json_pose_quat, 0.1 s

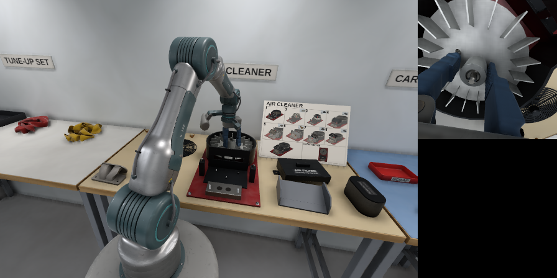R 470 -388 72, -1 0 -100, 8 100 0, 52. Base. Camera -322 -41 536, 85 -27 -45, -29 -96 2
{"arm": {"position": [0.470, -0.388, 0.072], "rotation": [0.003, -0.039, -0.999, 0.001], "gripper": 0.052}, "base": [0.000, 0.000, 0.000]}

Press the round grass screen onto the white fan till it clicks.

{"arm": {"position": [0.470, -0.387, 0.072]}, "base": [0.000, 0.000, 0.001]}
